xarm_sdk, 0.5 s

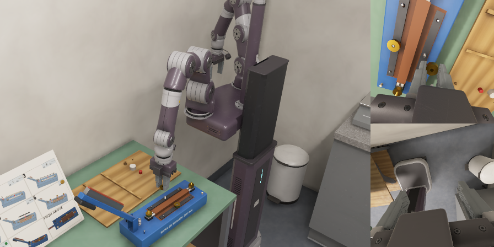R 303 -279 253, 0 0 -100, 0 -100 0, 94. L -20 510 121, 1 0 -100, 99 12 1, 22. Base. Camera -810 1409 1127, 52 -68 -51, -77 -63 5
right.set_servo_cartesian([303.0, -278.6, 252.6, -180.0, 0.1, 0.0])
right.set_gripper_position(850)
left.set_servo_cartesian([-20.4, 509.8, 120.9, 179.6, 0.0, 97.1])
left.set_gripper_position(202)
base.move(0.0, 0.0, 0.0)

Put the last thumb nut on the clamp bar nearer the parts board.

right.set_servo_cartesian([302.9, -278.7, 252.6, -180.0, 0.1, 0.0])
left.set_servo_cartesian([-40.0, 514.7, 127.5, 180.2, 0.2, 101.3])
left.set_gripper_position(162)
base.move(0.1, 0.0, 0.0)
